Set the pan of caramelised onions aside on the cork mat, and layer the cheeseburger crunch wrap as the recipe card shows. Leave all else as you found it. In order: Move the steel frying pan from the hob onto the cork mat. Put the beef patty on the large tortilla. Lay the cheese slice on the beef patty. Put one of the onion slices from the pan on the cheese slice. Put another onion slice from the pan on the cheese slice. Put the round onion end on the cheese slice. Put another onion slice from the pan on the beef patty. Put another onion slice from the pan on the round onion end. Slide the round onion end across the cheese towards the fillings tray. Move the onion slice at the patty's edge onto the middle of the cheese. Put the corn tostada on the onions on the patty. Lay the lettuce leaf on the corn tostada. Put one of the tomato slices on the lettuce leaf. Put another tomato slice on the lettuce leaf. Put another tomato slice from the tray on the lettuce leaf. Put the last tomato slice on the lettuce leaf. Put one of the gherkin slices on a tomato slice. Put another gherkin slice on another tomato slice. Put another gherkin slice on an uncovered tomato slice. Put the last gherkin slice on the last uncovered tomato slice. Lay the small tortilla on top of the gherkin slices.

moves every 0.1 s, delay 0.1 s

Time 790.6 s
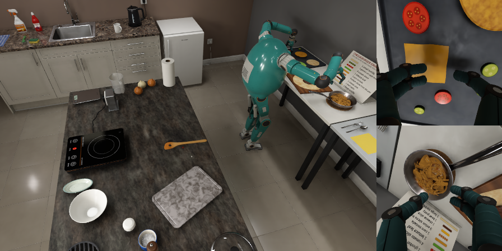C543 R803772668533594493422531555040t500471646i512528647m488528646e740736615 L777814879498600506535506407043t500532630i512471631m488472630e706738882

L500508500t500499499i500499500m500499500
L500507500t500500499m500498500
L500506500i500497501
L500504500
L500503500
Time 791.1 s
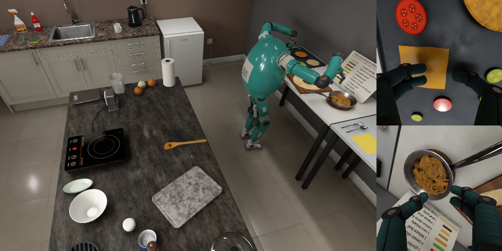C543 R803772668533594493422531555040t500471646i512528647m488528646e740736615 L777818879498600506535506407041t500530629i512471630m488471630e706740882

L500503500
L500503500
L500502500
L500502500
L500503500
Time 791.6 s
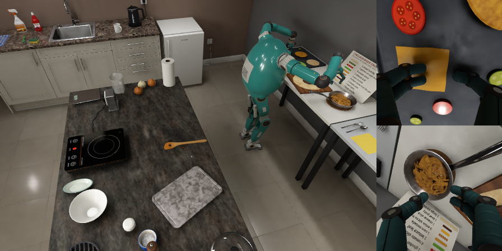C543 R803772668533594493422531555040t500471646i512528647m488528646e740736615 L777819879498600506535506407042t500530629i512471630m488471630e707740882

L500503500
L500502500
hold
Lt500501501
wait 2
Lt500495501i500504500m500504500
Li500505500m500505500
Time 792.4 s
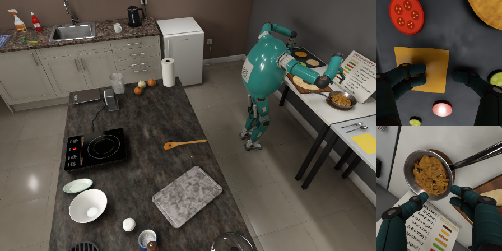C543 R803772668533594493422531555040t500471646i512528647m488528646e740736615 L777820879498600506535506407041t500530629i512471630m488471630e707740882

Li500505500
L499502501i500505500m500505500
Lt500498500i500505500m500505500
Li500505500m500505500
Lt500497500i500505500m500505500
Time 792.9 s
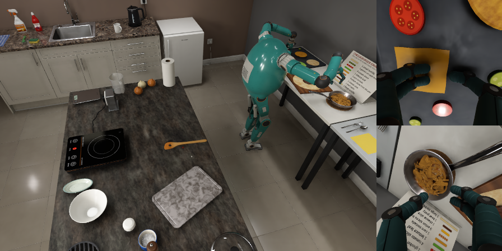C543 R803772668533594493422531555040t500471646i512528647m488528646e740736615 L777820879498600506535506407028t500524629i512479630m488479630e707740882

Li500505500m500505500
Lt500497501i500505501
Lt500496500i500505500m500505500
Lt500496500i500505500
Lt500496500i500506499m500505500
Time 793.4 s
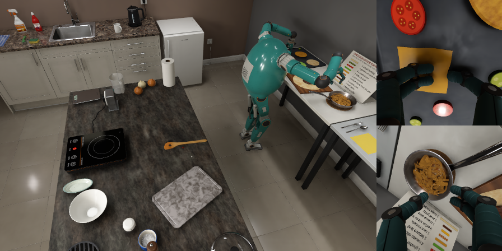C543 R803772668533594493422531555040t500471646i512528647m488528646e740736615 L777820879498600506536506407020t500521629i512484631m488484630e707740882

Lt500496500i500505500m500505500
Lt500496500i500505500
Lt500496500i500505500m500504500
Lt500496500i500505500m500504500
Lt500496500i500505500m500504501
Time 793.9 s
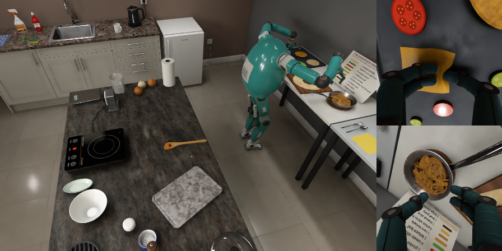C543 R803772668533594493422531555040t500471646i512528647m488528646e740736615 L777820879498600506536507407008t500515629i512490630m488489630e707740882

Lt500496500i500505500m500504501
Lt500495500i500505500m500505500
Lt500495500i500505500m500499500
Lt500495500i500505500m500499500
Lt500500499i500501499m500501500
